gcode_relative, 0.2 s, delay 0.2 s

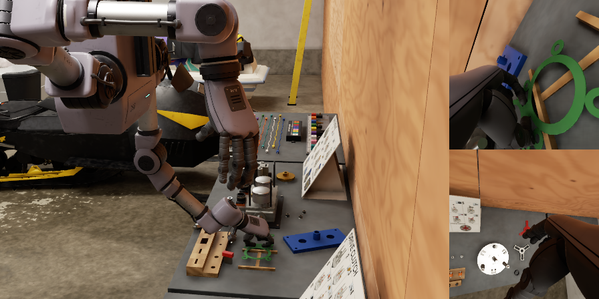R 377 -456 1452, -40 23 -89, 71 -54 -46, 96, tips 15 -12 123, 26 105 124, 5 106 125, -16 106 122, -40 102 103. L 360 362 806, 0 40 -92, -98 -18 -8, 10, tips 15 -28 108, 22 -61 110, 5 -43 71, -11 -40 63, -27 -38 57. Base. Camera 517 -1257 1753, -16 93 -33, 99 16 -2

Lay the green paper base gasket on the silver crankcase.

T2 G91 G1 X0.0 Y0.1 Z28.5 A0.0 B0.0 C0.0 S0.0
T2 M100 (thumb) -0.1 -0.9 -0.2
T2 M100 (middle) 0.0 -0.1 -1.3
T2 M100 (ring) 0.0 -0.5 -1.3
T2 M100 (little) 0.0 -1.0 -0.8
